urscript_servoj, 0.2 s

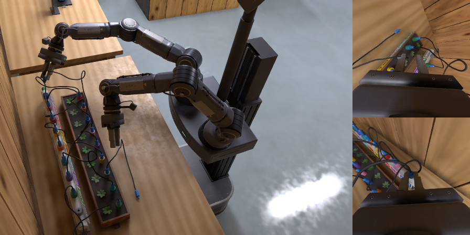R joints 44 67 74 43 140 -65 -60, 717 -350 195, 54 58 -61, 73 -68 0, 13. L joints -34 53 -5 75 -55 89 8, 537 112 203, 15 71 -69, 60 49 63, 29. Torso joints 501. Base. Camera 767 863 1326, -35 -54 -76, -90 41 13
servoj([0.7646, 1.1626, 1.2931, 0.7442, 2.4496, -1.1287, -1.0470]) # right
rq_move(224) # right
servoj([-0.5984, 0.9183, -0.0881, 1.3108, -0.9623, 1.5574, 0.1336]) # left
rq_move(188) # left
set_torso([0.501])
set_base([0.000, 0.000, 0.0000])

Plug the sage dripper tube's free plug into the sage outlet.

servoj([0.7453, 1.1758, 1.2640, 0.8043, 2.4187, -1.0452, -0.9839]) # right
rq_move(255) # right
servoj([-0.5930, 0.8695, -0.1487, 1.3949, -0.9268, 1.4886, 0.4645]) # left
set_base([0.000, 0.000, 0.0002])
